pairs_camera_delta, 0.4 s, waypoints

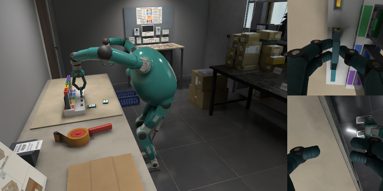R -349 -294 2040, 3 93 38, 100 -1 -4, 44, tips 0 -32 130, 12 30 131, -12 30 131. L -473 -55 1542, 4 92 38, -96 15 -25, 6, tips 0 13 145, 12 -10 146, -12 -10 146. Base. Camera 637, -3 -92 -38

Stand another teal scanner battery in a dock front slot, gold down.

R: position x=+0 y=+0 z=+0 grip=+1 thumb thumb_x=+0 thumb_y=+0 thumb_z=+0 index index_x=+0 index_y=-1 index_z=+0 middle middle_x=+0 middle_y=+0 middle_z=+0 | L: position x=+2 y=+26 z=+10 rotation rx=+0.0 ry=+0.1 rz=+0.0 grip=-6 thumb thumb_x=+0 thumb_y=-15 thumb_z=-7 index index_x=+0 index_y=+13 index_z=-6 middle middle_x=+0 middle_y=+11 middle_z=-4 | base forward=+0 left=+0 turn_left=+0.0
